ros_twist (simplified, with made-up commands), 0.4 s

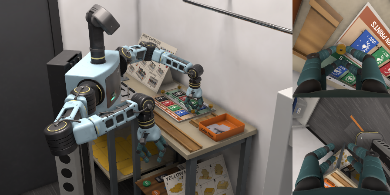R 364 -298 191, 17 0 -98, -98 0 -17, 30, tips 19 -23 131, 19 23 131, -19 23 131, -19 -23 131. L 424 418 29, 0 0 -100, -99 12 0, 17, tips 18 16 130, 19 -17 131, -19 -6 126, -19 6 127. Base. Camera 636 -1456 1018, -22 87 -44, 97 24 -2

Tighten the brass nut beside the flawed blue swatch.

right_twist: {linear: {x: 0.000, y: 0.000, z: 0.000}, angular: {x: 0.00, y: 0.00, z: 0.00}}
right_gripper: {position: 0.030}
right_thumb: {thumb_x: 0.000, thumb_y: 0.000, thumb_z: 0.000}
right_index: {index_x: 0.000, index_y: 0.000, index_z: 0.000}
right_middle: {middle_x: 0.000, middle_y: 0.000, middle_z: 0.000}
right_ring: {ring_x: 0.000, ring_y: 0.000, ring_z: 0.000}
left_twist: {linear: {x: -0.005, y: 0.000, z: -0.001}, angular: {x: 0.00, y: 0.00, z: 0.25}}
left_gripper: {position: 0.023}
left_thumb: {thumb_x: 0.001, thumb_y: 0.042, thumb_z: 0.013}
left_index: {index_x: 0.000, index_y: -0.069, index_z: 0.028}
left_middle: {middle_x: 0.000, middle_y: -0.033, middle_z: 0.013}
left_ring: {ring_x: 0.000, ring_y: 0.032, ring_z: 0.012}
cmd_vel: {linear: {x: 0.000, y: 0.000}, angular: {z: 0.000}}
